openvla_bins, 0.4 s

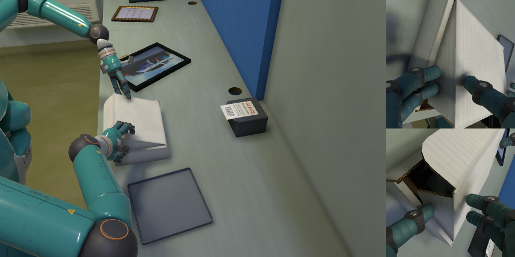R -202 35 966, 21 -8 97, 19 -97 -12, 37, tips 0 -28 145, 12 26 147, -12 27 147. L -236 -115 1131, 40 91 8, 38 -8 -92, 27, tips 0 23 145, 12 -19 146, -12 -22 147. Base. Camera 787, -1 -73 -69

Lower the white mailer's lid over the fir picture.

128 116 107 124 129 138 38 128 133 126 128 123 127 128 124 127 128 128 128 128 128 128 54 128 128 128 128 127 128 128 128 128 128 128 128
